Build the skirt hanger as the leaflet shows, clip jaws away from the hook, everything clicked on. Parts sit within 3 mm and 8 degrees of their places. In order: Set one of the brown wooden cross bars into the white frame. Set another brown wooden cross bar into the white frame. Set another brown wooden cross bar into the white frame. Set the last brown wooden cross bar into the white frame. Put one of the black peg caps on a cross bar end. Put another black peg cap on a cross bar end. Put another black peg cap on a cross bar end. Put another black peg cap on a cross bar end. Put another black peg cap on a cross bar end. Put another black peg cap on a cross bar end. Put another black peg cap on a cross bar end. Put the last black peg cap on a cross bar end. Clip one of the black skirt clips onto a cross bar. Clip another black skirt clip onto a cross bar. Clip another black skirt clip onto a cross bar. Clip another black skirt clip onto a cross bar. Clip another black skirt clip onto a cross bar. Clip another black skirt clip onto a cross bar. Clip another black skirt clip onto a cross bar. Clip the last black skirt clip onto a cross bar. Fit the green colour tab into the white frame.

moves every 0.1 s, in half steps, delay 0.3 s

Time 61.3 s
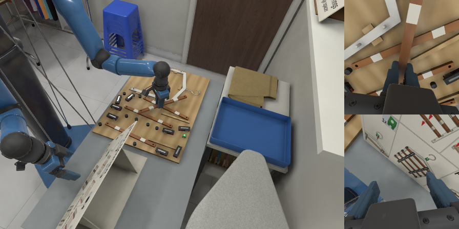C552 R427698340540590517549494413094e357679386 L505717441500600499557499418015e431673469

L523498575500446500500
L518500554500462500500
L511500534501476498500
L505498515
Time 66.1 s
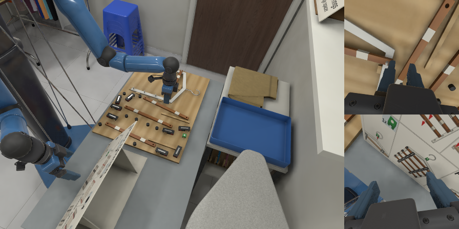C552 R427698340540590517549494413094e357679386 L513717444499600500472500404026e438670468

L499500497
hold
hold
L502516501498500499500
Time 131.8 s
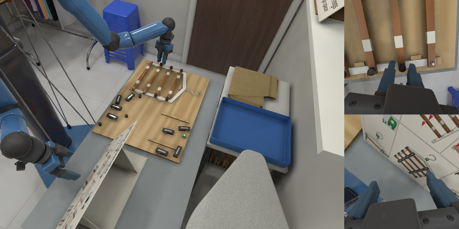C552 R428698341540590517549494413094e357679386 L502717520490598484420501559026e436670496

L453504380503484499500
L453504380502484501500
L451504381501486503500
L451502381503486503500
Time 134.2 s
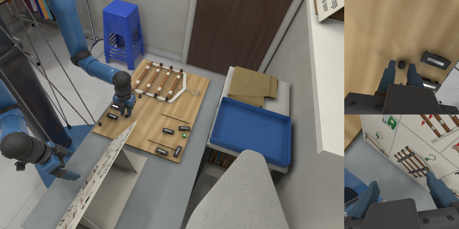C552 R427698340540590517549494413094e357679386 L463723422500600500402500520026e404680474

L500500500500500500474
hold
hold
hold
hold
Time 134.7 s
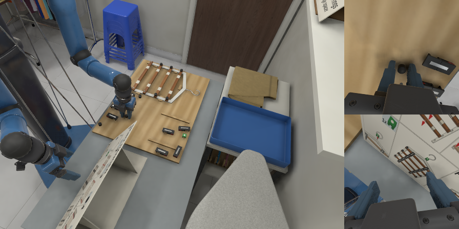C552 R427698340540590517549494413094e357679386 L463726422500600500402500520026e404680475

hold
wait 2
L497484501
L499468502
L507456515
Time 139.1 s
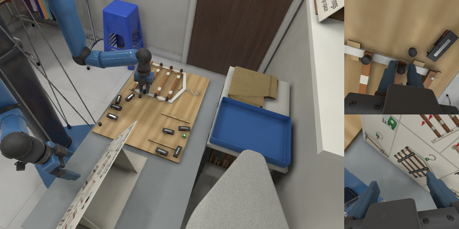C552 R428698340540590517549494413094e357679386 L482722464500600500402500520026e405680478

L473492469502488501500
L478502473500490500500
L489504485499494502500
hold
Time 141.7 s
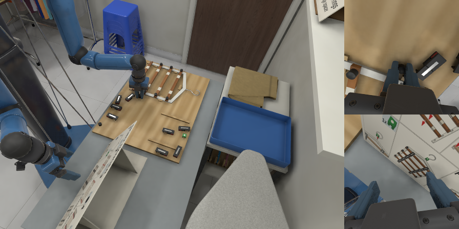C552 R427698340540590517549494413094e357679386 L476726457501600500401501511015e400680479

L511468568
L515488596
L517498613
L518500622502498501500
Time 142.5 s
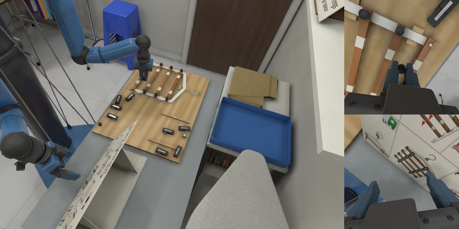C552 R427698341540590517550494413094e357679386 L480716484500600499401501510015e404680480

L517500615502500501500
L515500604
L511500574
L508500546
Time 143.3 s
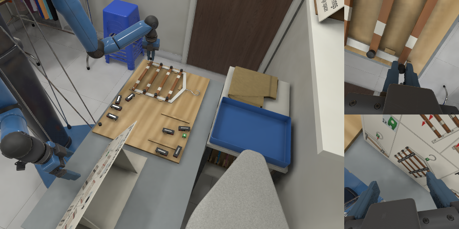C552 R428698341540590517550494413094e357679386 L487716528500600499401500510015e419677490

hold
L500506500
L500510500
L501512498
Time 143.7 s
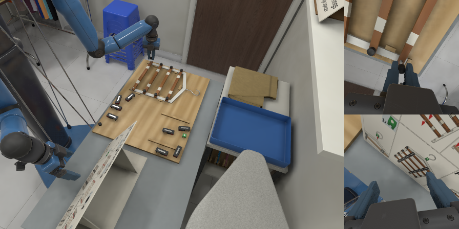C552 R427698340540590517550494413094e357679386 L487716528500600500401500510015e419677491

L501514498
L500516500
L499516502
L500516500
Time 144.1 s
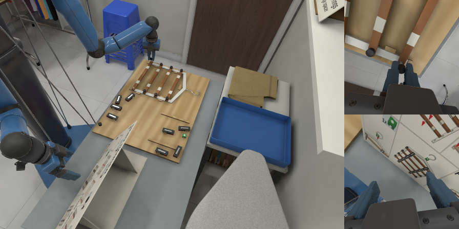C552 R428698341540590517550494413094e357679386 L487718528499600500401500510015e419677490

L500514500
L500514500
L500516500
L500516500500500500500
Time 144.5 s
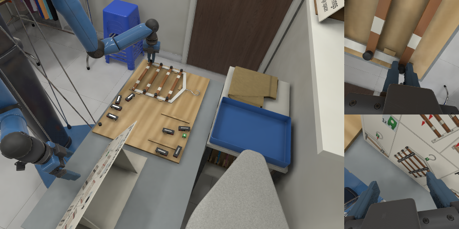C552 R427698340540590517550494413094e357679386 L487722528500600500401500510015e418677490

hold
hold
L500508500
L500502500499500502511
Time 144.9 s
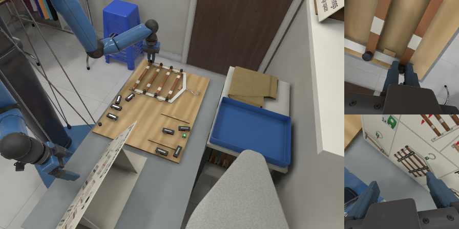C552 R427698340541590517549494413094e357679386 L487722528501600500401501510015e418677490

L500500500
hold
hold
hold
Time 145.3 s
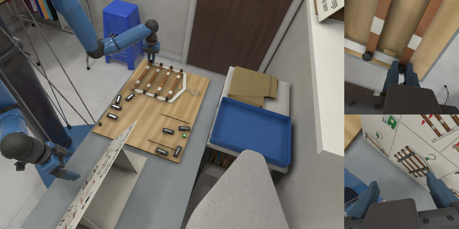C552 R427699340540590517549494413094e357679386 L487722528500600500401500510015e418677490

hold
hold
L500486500
L498472495
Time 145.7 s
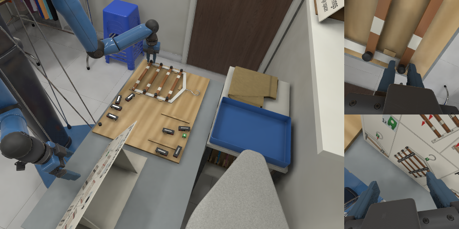C552 R427698340540590517549494413094e357679386 L487722528500600500401500510026e418677490

L488468474
L477474449
L464486420
L455498398
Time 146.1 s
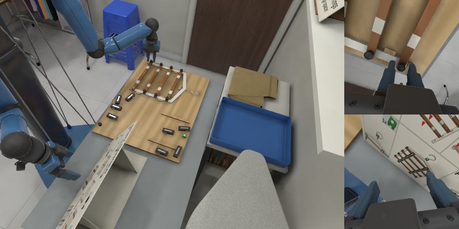C552 R428698341540590517549494413094e357679386 L487719528500600500401500510026e419677490

L450502387
L449502387
L449502387498498499500
L449504387
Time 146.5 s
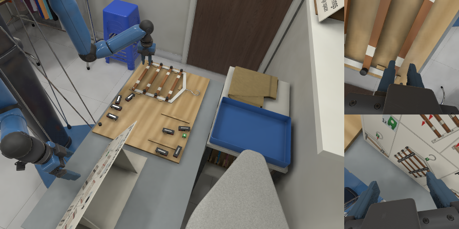C552 R428698341540590517549494413094e357679386 L480715511500600500401500510026e408679483

L449504387
L449502385
L449502385
L449502385
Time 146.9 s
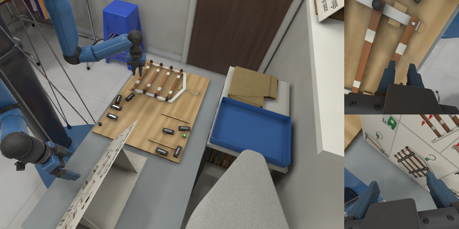C552 R427698340540590517549494413094e357679386 L467716483500600501400500509026e389679479

L451504386
L449504385
L449502385497498501500
L449502385
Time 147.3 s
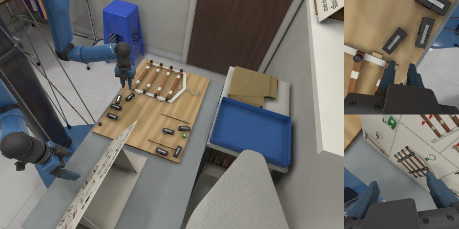C552 R427698340540590517549494413094e357679386 L456716458500600501400500509026e384678486

L449502385
L451502386
L453502391
L458502401
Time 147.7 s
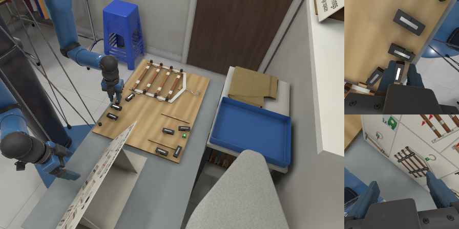C552 R427698341540590517549494413094e357679386 L446717437501600501400501508026e389679488

L469500429
L481500454
L491500479
L496500492
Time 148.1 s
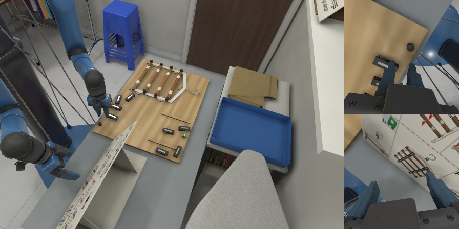C552 R428698340540590517549494413094e357679386 L436717413501600501400501508026e398680480

hold
hold
L500518500
L499534502
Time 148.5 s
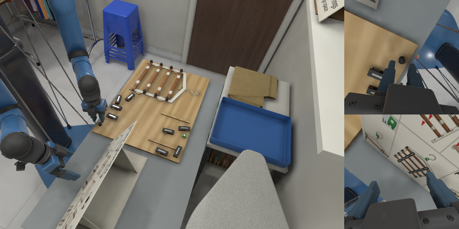C552 R427698340540590517550494413094e357679386 L433717407500600500400500508026e400680477

L499540502
L500536500498498499500
L500522500
hold
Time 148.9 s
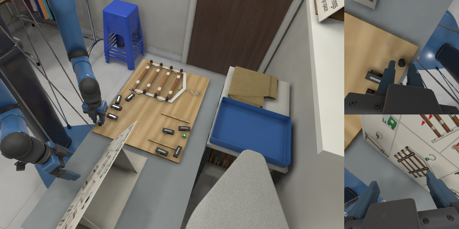C552 R427698340540590517549494413094e357679386 L433721407500600500400500508026e400680478

hold
L500500500500500500474
hold
hold
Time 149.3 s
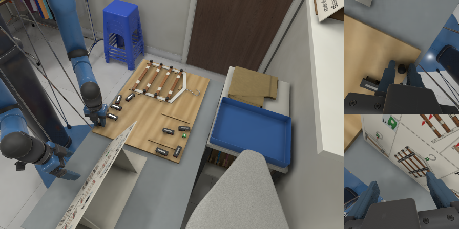C552 R427698340540590517549494413094e357679386 L433726407500600499400500507026e399680479

hold
hold
hold
hold
hold
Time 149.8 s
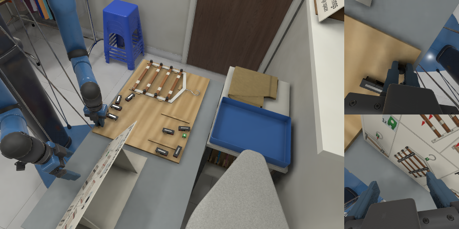C552 R427698340540590517549494413094e357679386 L433726407500600499400500507015e399680479

L500484500
L501468503
L506456513
L515454529
L530468556
L544486583
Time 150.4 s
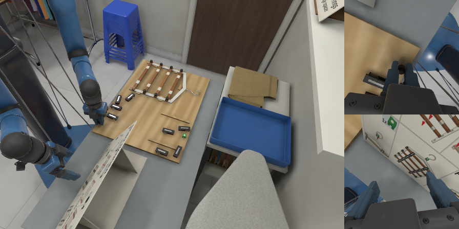C552 R428698340540590517549494413094e357679386 L433721408500600499400500508015e399680479

L553496599
L556500607
L556502607503502499500
L556500607
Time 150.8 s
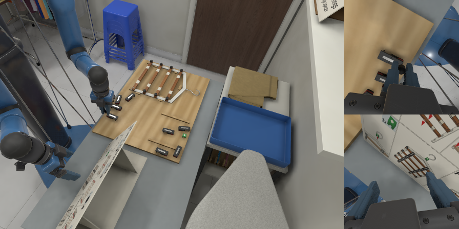C552 R427698340540590517550494413094e357679386 L441716422500600499400500508015e396680483

L558500607
L558500607
L554502601
L547502590
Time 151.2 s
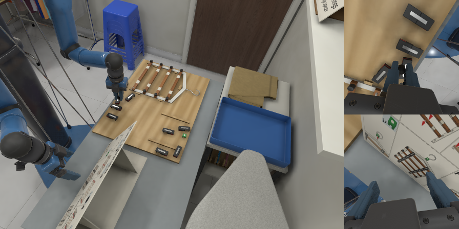C552 R427698340540590517549494413094e357679386 L455715448499600499400500508015e388679485

L536500565
L521500540
L510500519
L504500506502500501500
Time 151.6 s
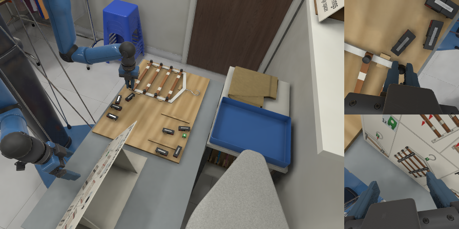C552 R428698341540590517550494413094e357679386 L465716467500600499400500508015e389679481

hold
hold
L501506498
L503512499499500497500
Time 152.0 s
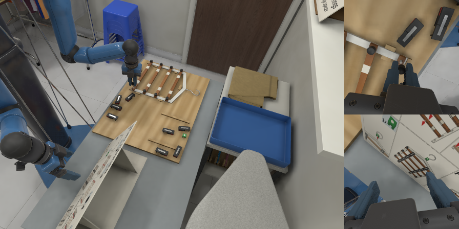C552 R427698340540590517549494413094e357679386 L466716469499600500400499508015e390680480

L503516499
L500516500
L500516500
L500516500
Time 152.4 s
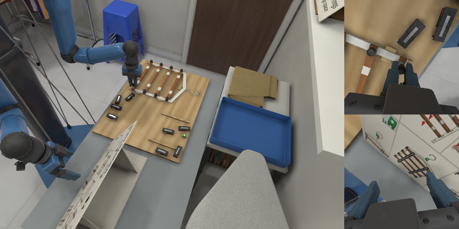C552 R428698340540590517550494413094e357679386 L466718469500600500400500508015e390679480

L500516500
L500516500
L500514500
L500514500
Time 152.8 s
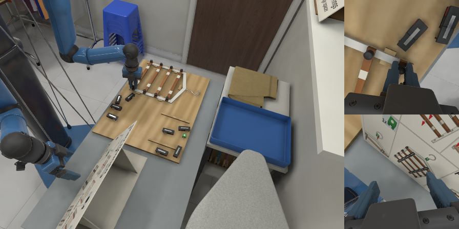C552 R427698340540590517549494413094e357679386 L467721469500600500400500508015e389679481

L500516500
hold
hold
L500508500
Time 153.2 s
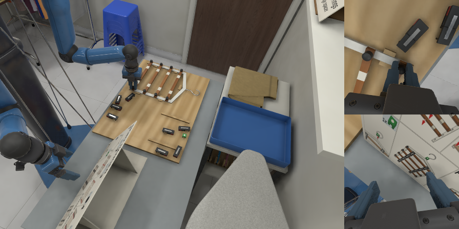C552 R427698340541590517549494413094e357679386 L466722469501600500400501508015e389679481

L500502500499500502511
L500500500
hold
hold
hold
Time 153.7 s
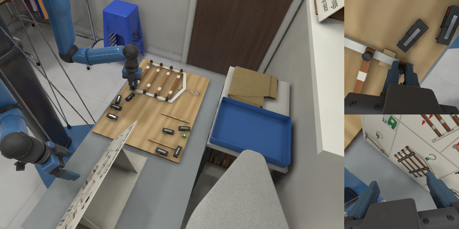C552 R427699341540590517549494413094e357679386 L466722469500600500400500508015e389679481

hold
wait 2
L500486500
L499472497500498500500
L495468485500490500500
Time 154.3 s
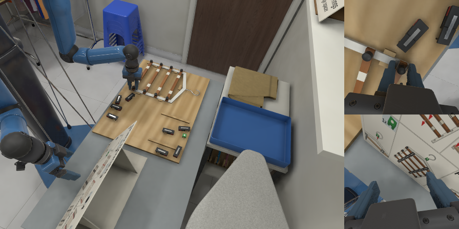C552 R428698340540590517549494413094e357679386 L467722469500600499400500508026e389679481

L489472468500478500503
L482484446500462500500
L475498429500450500500
L470502420499444502500
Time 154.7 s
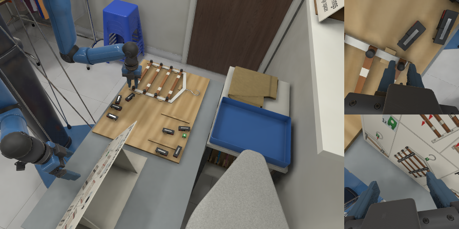C552 R428698340540590517549494413094e357679386 L466717468500600499400500505026e390679481

L470504416499440502500
L470504414500440500500
L470504414500440500503
L470504416497440501500
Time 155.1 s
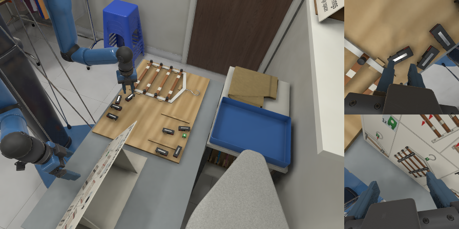C552 R427698340540590517549494413094e357679386 L460716451500600500406500465029e391679483

L471504417497440501500
L474502422497444501500
L475502431497452501500
L482502451500466500500
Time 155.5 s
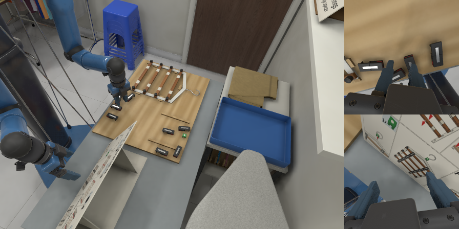C552 R428698340540590517549494413094e357679386 L454717435500600501427501431032e394680483

L490502469500478500500
L495500485
hold
hold
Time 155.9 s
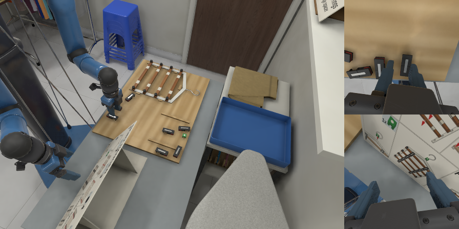C552 R428698340540590517549494413094e357679386 L449717420500600501456501410032e399680479

hold
L502514501497498501500
L502528501
L499532502
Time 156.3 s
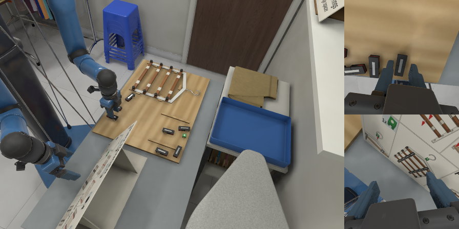C552 R427698341540590517549494413094e357679386 L449717418500600501460501408032e400680478

L499528502
L500516500
hold
L500500500
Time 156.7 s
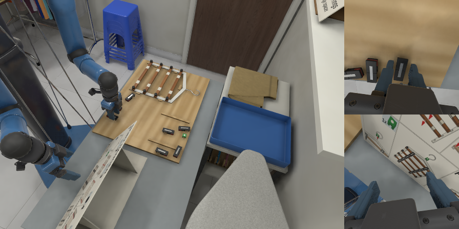C552 R427698340540590517549494413094e357679386 L449722418500600500461500408032e399680479

L500500500500500500468
hold
hold
hold
hold
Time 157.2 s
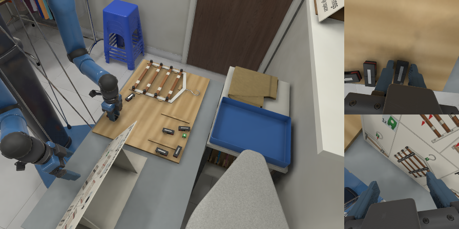C552 R427698340540590517549494413094e357679386 L449724418500600500461500408032e399680479

hold
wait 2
L500484500
L501466503
L512454513
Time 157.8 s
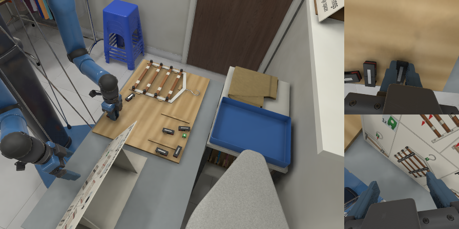C552 R427698340540590517549494413094e357679386 L449724418500600500461500408021e399680479

L526452527501500498500
L549468551500498496500
L571488574498498495500
L581498586498498495500
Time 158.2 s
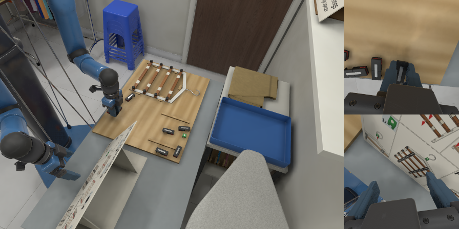C552 R427698340540590517549494413094e357679386 L451716420500600499461499408021e399680478

L585500592500498494500
L589502593501498492500
L590502591501498492500
L590500591501498492500
